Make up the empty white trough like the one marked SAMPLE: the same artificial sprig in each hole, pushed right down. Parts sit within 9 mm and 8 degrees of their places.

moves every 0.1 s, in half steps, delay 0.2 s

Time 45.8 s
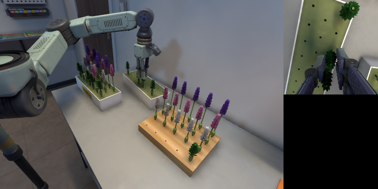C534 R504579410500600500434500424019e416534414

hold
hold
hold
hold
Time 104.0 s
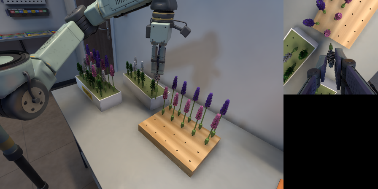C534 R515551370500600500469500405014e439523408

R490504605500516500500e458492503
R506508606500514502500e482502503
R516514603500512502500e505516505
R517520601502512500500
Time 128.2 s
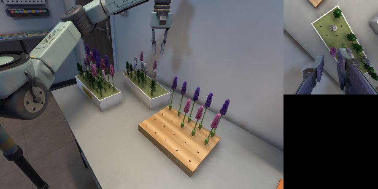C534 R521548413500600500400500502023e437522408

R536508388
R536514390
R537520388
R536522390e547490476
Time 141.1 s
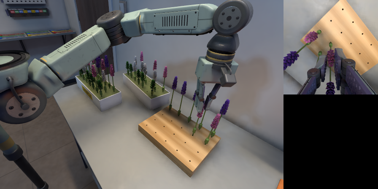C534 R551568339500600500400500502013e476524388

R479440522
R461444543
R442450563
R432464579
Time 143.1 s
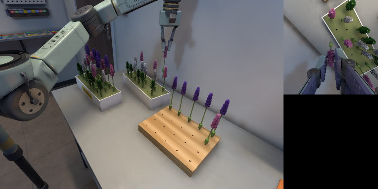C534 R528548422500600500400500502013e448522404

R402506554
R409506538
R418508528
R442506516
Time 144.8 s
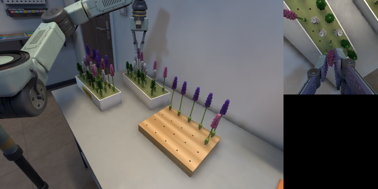C534 R498557437500600500400500502013e416524411

hold
hold
hold
R500512500
R500524500
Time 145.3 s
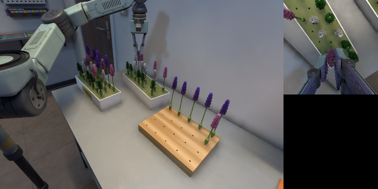C534 R498559437500600500400500502013e416525411

R500528500
R500520500
R500510500
R500504500
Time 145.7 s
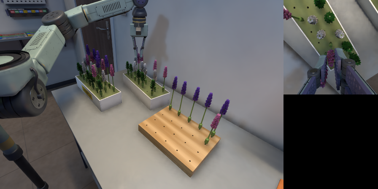C534 R498563437500600500400500502013e415527412

hold
hold
R500502500500500500510
hold
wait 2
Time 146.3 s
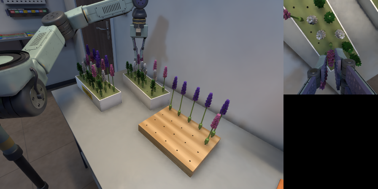C534 R498564437500600500400500502014e415528412

R500494500
R500482500
R500466500
R500450500
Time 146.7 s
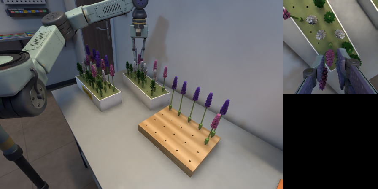C534 R498564437500600500400500502023e415528412

R505440493
R513434480
R525440455
R540454428
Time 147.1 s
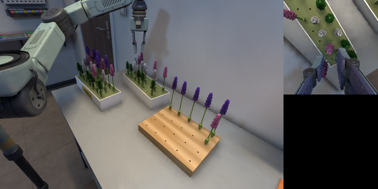C534 R498555437500600500400500502023e417523411

R551474408
R557490397
R557500397
R557506397
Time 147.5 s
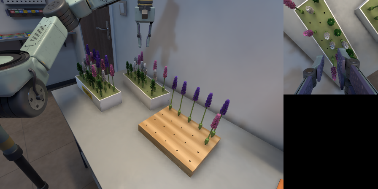C534 R506545424500600500400500502023e423518408

R559510396
R557512397
R557512397
R557512397
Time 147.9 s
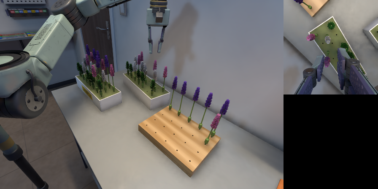C534 R518546403500600501400500502023e433515406

R557514397e564488473
R557514397e566490468
R558514399e570498468
R558514399e582520470
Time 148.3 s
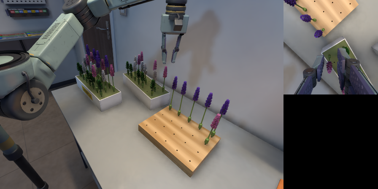C534 R530548382500600501400500502023e446513401

R557516397e583524465
R557516397
R556516401
R558516399
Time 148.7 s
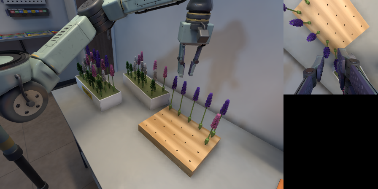C534 R542551360500600500400500502023e462516394

R555516405
R550516414
R539512434
R525508457
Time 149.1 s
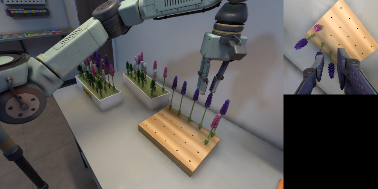C534 R553555340499600500400499502023e477517382

R512504478
hold
R502500498
hold
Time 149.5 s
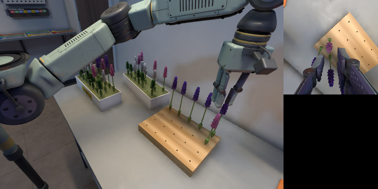C534 R559556330500600500400500502023e484518375

R500500500
R500504500
R500510502
R500524502
R500540500
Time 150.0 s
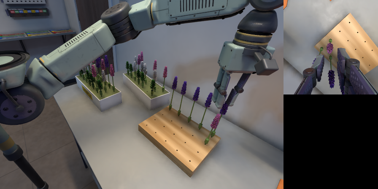C534 R560557330500600500400500502023e484518375

R500552500
R500556500
R500548500
R500530500
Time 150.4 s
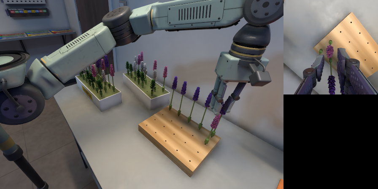C534 R560563330500600500400500502023e485521377

R500516500
hold
R500502500
R500500500500500500487
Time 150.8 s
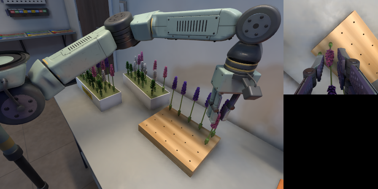C534 R560571330500600500400500502023e485524379

hold
hold
hold
hold
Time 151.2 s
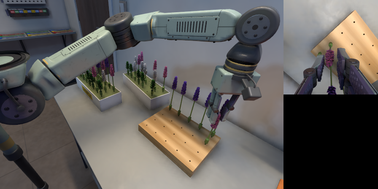C534 R560572330500600500400500502020e485524379

hold
hold
hold
R500486500
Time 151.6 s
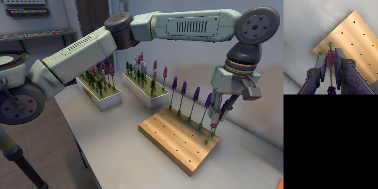C534 R560572330500600500400500502014e485524379

R500472500
R500458498
R498448500
R491442508
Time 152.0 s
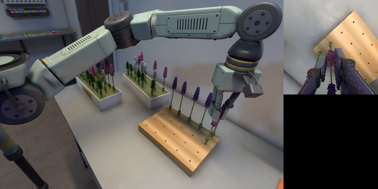C534 R560569330500600500400500502013e485523378

R479438518
R460444537
R442454555
R429468569
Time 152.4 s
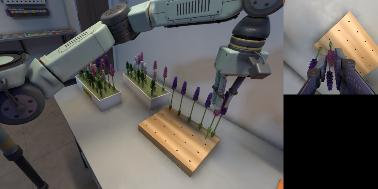C534 R558558331500600500400500502013e483518377

R422478576
R419486581
R420490579
R423496580e414500553
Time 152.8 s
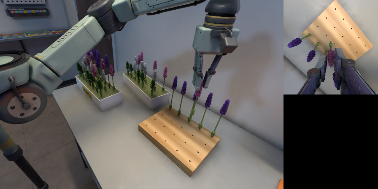C534 R544550344501600500400501502013e469514388

R423498582
R424500586
R427502586
R432502589
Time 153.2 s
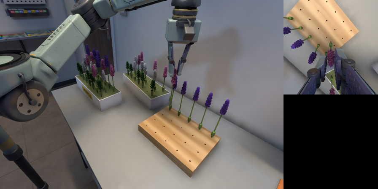C534 R528548361501600500400501502013e450514400

R437502592
R448504598
R462506600
R485506592
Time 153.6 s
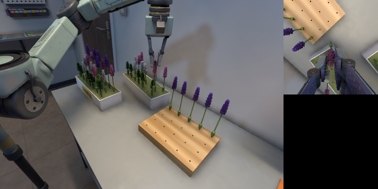C534 R513549379501600500400501502013e433519407

R504506581
R512504559
R512504534
R507502515
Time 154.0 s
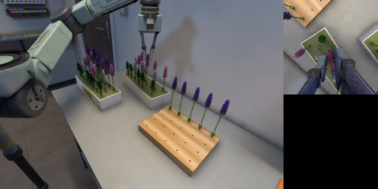C534 R509550398500600500400500502013e426523410

hold
hold
hold
R501514496
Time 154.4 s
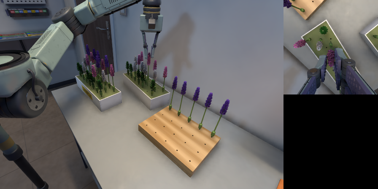C534 R510550402500600500400500502013e427524410

R501528494
R499534496
R500528498
R500524498e494502501
R500520498e489492498
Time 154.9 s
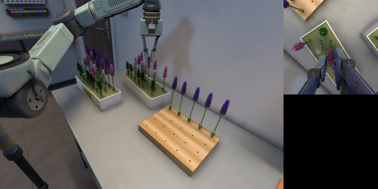C534 R510555402500600500400500502013e426526411

R500512500e491492497
hold
hold
hold
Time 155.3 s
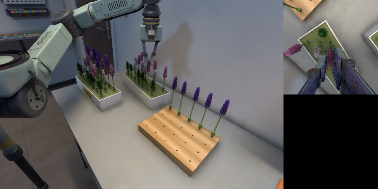C534 R510559401500600500400500502013e425526411

R498512500
R500524500
R500528500
R500522500
R500512500
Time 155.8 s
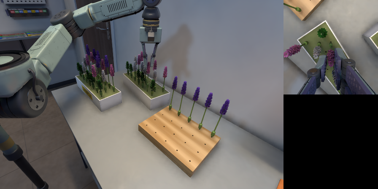C534 R510561401500600500400500502013e424527412

hold
R500502500
hold
R500502500500500500510
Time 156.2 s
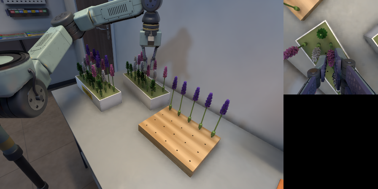C534 R510564401500600500400500502013e424528412

hold
hold
hold
R500498500
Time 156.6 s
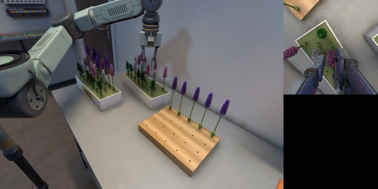C534 R510564401500600500400500502023e424528412

R500486500
R500474500
R500458500
R502448498500498500500
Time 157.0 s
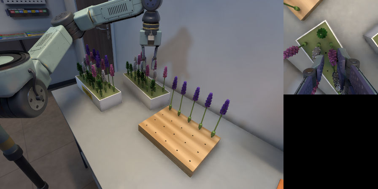C534 R510562401500600500400500502023e424528412

R510444490500488500500
R521450478500476500500
R529464469500468500500
R534480462500464500500
